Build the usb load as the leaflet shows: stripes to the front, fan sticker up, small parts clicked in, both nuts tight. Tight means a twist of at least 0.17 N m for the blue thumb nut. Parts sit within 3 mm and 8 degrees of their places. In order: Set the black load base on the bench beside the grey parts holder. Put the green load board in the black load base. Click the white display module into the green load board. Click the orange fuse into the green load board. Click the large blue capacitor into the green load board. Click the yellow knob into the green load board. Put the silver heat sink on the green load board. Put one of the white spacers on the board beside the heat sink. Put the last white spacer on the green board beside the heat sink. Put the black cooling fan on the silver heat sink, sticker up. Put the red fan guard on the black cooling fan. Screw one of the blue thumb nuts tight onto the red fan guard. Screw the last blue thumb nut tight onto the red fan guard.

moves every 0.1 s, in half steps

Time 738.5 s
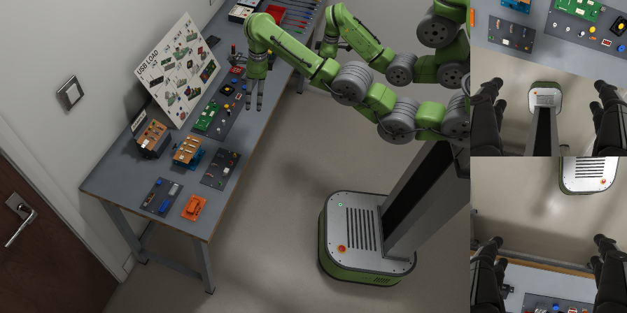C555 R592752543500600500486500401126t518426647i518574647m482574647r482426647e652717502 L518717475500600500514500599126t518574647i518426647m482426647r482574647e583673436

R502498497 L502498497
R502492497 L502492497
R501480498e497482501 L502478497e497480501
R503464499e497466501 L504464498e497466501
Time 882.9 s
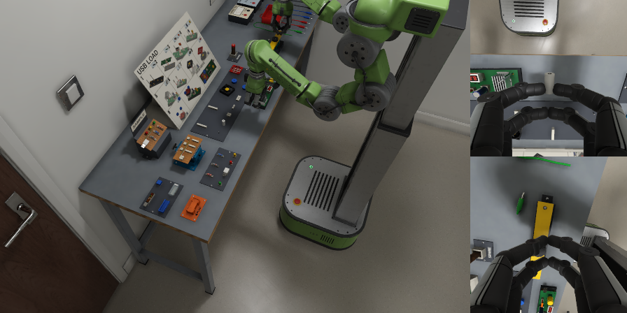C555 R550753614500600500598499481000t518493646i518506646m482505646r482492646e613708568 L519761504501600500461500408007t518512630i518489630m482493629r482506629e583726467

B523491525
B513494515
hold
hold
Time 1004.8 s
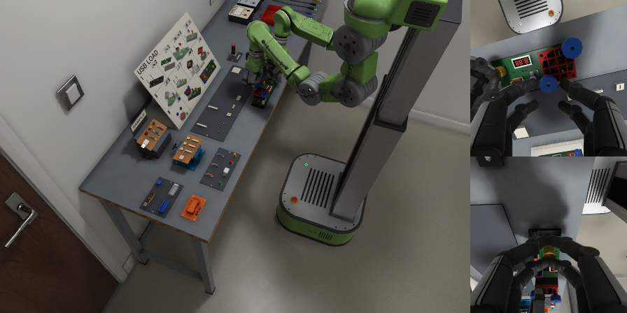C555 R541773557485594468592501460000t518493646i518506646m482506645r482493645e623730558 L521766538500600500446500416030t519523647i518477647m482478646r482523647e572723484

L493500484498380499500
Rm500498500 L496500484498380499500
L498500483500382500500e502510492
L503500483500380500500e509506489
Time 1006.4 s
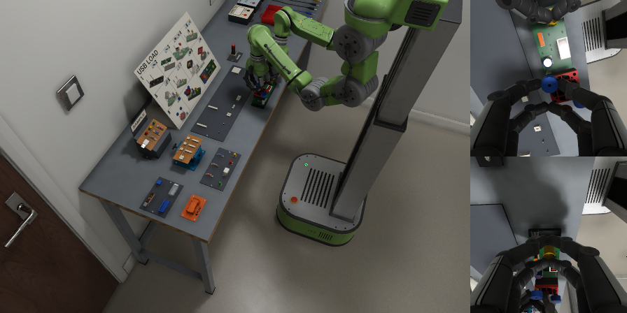C555 R541773557485594468592501460000t518493646i518506646m482506644r482493644e623729558 L522766533500600500574500432019t519518646i518483646m482494642r482506642e573727481

L491500511500584500500
L491500516500606500500i500516494
L493500519500616500500
L498500520500616500500
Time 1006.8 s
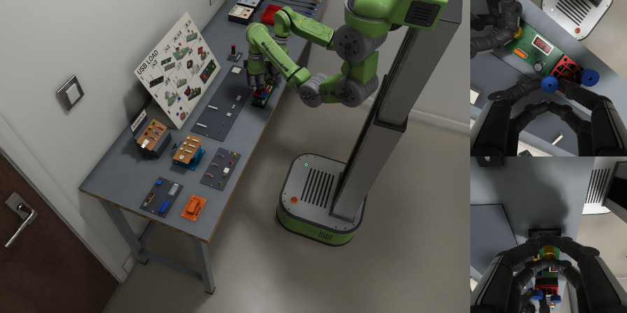C555 R541773557485594468592501460000t518493646i518506646m482506644r482493644e623729558 L520766536500600500509500400019t519519646i518484646m482494642r482506642e572724483

L501500519500618500500
L503500518501618498500
L509500517501618498500
L511500513500618500500
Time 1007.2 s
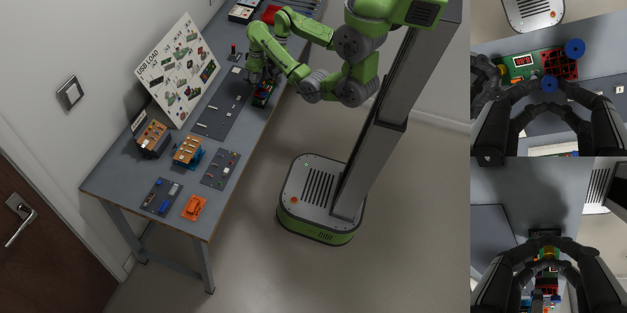C555 R541773557485594468592501460000t518493646i518506646m482506644r482493644e623729558 L521766539501600500433500426019t519518646i518484646m482494642r482506642e572721484

L515498511502618501500
L516500509500618500500
L516500505500618500500
L516498500500618500500
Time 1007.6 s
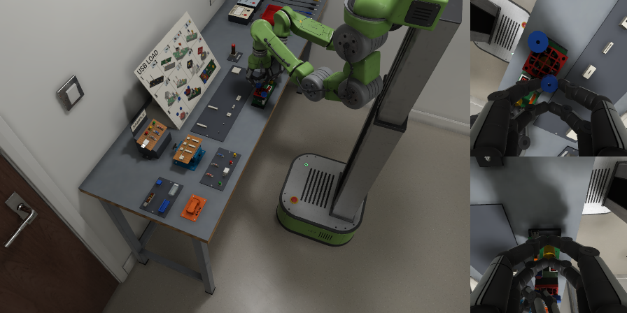C555 R541773557485594468592501460000t518493646i518506646m482506644r482493644e623729558 L525766541500600500400500500019t519518646i518483646m482494642r482506642e573718484

L516498496500618500500
L516500493500618500500
L513500489501618498500
L512500488501620498500
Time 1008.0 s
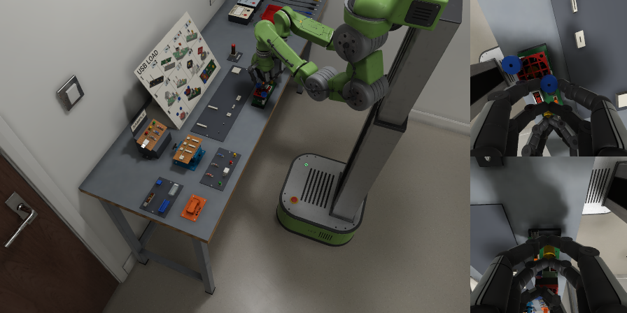C555 R541773557485594468592501460000t518493646i518506646m482506644r482493644e623729558 L528766539501600500433501574019t519518646i518483646m482494642r482506642e576715481

L506500485500620500500
Rr500503500 L505498484502614501500
L501498487500592500500
L499500490500568500500t499492497i500513495m500503499r500497499
